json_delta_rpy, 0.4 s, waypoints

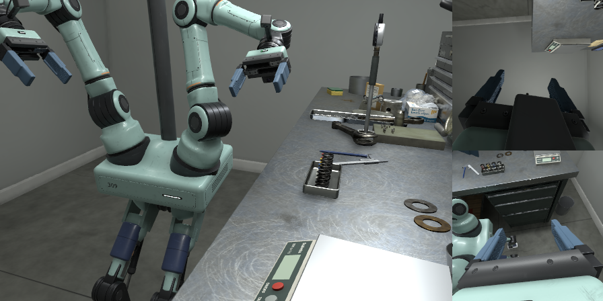R 288 -71 219, 7 76 -65, 100 -3 8, 94. L 136 357 213, 88 -2 -48, 13 97 20, 94. Camera 946 559 337, -90 -29 -31, -32 95 4

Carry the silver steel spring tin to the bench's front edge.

{"right": {"position": {"x": -0.8, "y": 18.3, "z": -5.2}}, "left": {"position": {"x": -1.4, "y": 6.4, "z": -2.2}, "rotation": {"roll": 0.1, "pitch": 2.5, "yaw": 0.7}}}
